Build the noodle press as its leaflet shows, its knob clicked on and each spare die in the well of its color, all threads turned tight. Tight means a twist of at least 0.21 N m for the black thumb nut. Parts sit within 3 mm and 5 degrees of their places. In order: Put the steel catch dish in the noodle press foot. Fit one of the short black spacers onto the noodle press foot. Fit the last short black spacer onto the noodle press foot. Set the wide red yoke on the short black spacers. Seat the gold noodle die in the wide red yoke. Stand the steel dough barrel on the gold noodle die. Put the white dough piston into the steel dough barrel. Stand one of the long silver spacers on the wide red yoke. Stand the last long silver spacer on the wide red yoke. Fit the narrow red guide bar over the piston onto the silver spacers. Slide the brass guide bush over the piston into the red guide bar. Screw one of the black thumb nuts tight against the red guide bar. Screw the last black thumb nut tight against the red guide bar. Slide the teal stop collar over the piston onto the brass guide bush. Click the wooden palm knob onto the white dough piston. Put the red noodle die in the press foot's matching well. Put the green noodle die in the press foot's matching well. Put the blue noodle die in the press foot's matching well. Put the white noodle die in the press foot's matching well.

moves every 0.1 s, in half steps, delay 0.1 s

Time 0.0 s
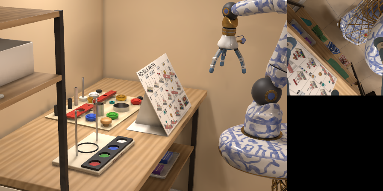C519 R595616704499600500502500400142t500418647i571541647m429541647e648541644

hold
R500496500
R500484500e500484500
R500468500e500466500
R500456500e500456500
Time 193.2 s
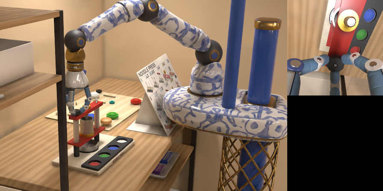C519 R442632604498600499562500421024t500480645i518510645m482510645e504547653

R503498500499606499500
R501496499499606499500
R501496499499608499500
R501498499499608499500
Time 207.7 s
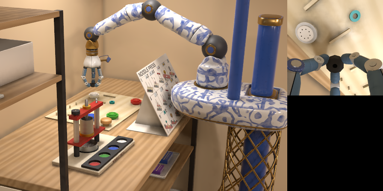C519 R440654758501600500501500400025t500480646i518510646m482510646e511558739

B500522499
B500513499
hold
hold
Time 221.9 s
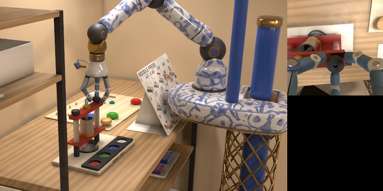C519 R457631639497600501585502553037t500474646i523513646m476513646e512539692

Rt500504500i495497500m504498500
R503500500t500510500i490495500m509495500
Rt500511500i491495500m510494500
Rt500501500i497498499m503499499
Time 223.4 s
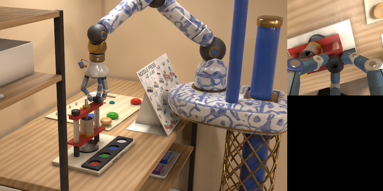C519 R457632639497600501598502522026t500479646i519510646m482511645e513538690

R501498501500604500500t500507497i489495495m507494497
R500500500500606500500t500508497i488494495m509494496
R500500500497604500500t500509496i488494494m510493495
R500498500497604500500
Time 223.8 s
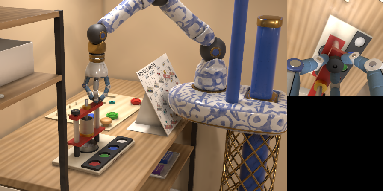C519 R457632639498600501583502445026t500479646i518510646m482510645e516536685

R500498500499606501500
R500500500499604501500
R500498500497606500500
R500498500497606500500
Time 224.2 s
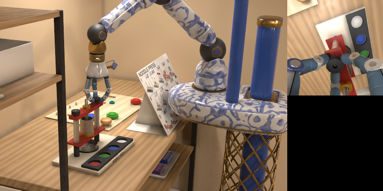C519 R457632639498600500518501402025t500479645i518510646m482510645e518534680

R500500500500606500500
R500500503500606500500
R500500503497604500500
R500498503497604500500
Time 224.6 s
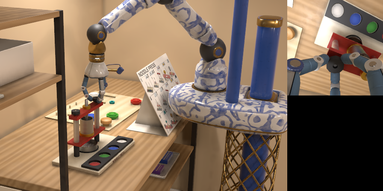C519 R457632639498600500441499419025t500480645i518510646m482511645e521533675

R500498503499606501500
R501500501499604501500
R500500503499604501500
R500500503499604501500e515500470
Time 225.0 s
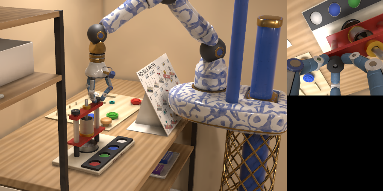C519 R457632639498600500400498497025t500480645i519510646m482511645e524532669

R500498503499604501500
R500498503497606500500
R500500503497606500500i487495495m508492496
R500500503499604501500
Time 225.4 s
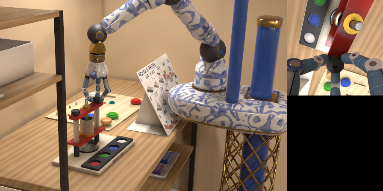C519 R457632639498600499422499562025t500479645i519509646m483511645e526533665

R501500501500604500500
R503500503500606500500
R501500504499608501500
R503500503499606501500
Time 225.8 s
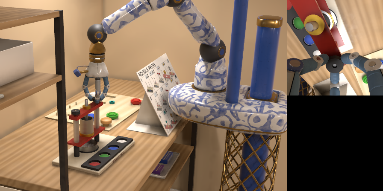C519 R457632639497600500491500600025t500479645i518510646m482510646e529534659

R501500501499604501500
R501500501497604500500i488496494m510495495
R501500501497604500500t500505498i494498498m505497498
R501500501500604500500t500499500i501500500m501500500
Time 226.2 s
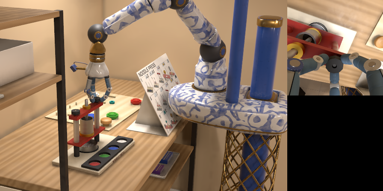C519 R457632639497600500566502575025t500478646i517510646m481509646e531535654

R501500501500580500500m499500500
R501500501500538500500t500498500i502501500m499501500
Rt500498500i502502500m498500500
Rt500498500m498501500
